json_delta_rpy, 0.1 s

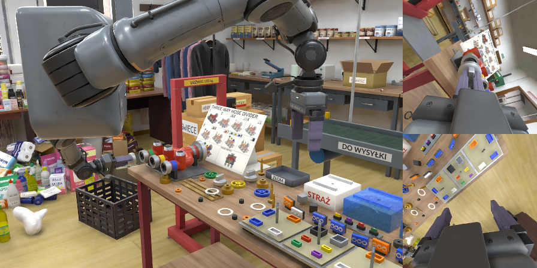R 529 -78 353, 0 0 -100, 0 -100 0, 94. L 34 726 65, 88 48 0, 27 -51 82, 13. Base. Camera 160 -923 606, 13 96 -25, 99 -13 -2

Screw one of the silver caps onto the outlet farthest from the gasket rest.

{"left": {"position": {"x": 0.5, "y": 0.5, "z": 0.2}, "grip": 0.00}}
